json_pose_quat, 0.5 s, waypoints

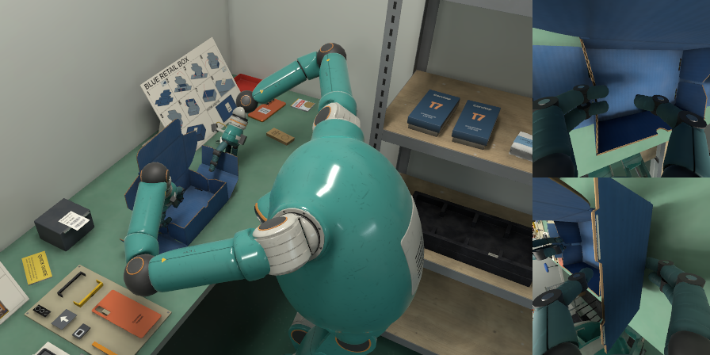R 429 -270 78, 21 64 -74, -5 -75 -66, 75, tips 0 -49 145, 12 39 147, -12 48 147. L 484 -41 70, 10 -38 -92, -25 -90 35, 31, tips 0 25 130, 12 -23 131, -12 -24 130. Base. Camera -188 1023 1201, 26 -73 -63, -95 -33 -1
{"right": {"position": [0.429, -0.270, 0.078], "rotation": [0.348, -0.931, 0.062, -0.087], "gripper": 0.075, "thumb": [0.000, -0.049, 0.145], "index": [0.012, 0.039, 0.147], "middle": [-0.012, 0.048, 0.147]}, "left": {"position": [0.484, -0.041, 0.070], "rotation": [0.187, 0.973, -0.113, 0.075], "gripper": 0.031, "thumb": [0.000, 0.025, 0.130], "index": [0.012, -0.023, 0.131], "middle": [-0.012, -0.024, 0.130]}, "base": [0.000, 0.000, 0.000]}

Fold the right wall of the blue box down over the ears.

{"right": {"position": [0.431, -0.270, 0.077], "rotation": [0.347, -0.932, 0.063, -0.083], "gripper": 0.080, "index": [0.012, 0.049, 0.146]}, "left": {"position": [0.483, -0.041, 0.056], "rotation": [0.196, 0.972, -0.110, 0.063], "gripper": 0.038, "thumb": [0.000, 0.026, 0.130], "index": [0.012, -0.034, 0.137], "middle": [-0.012, -0.027, 0.132]}}
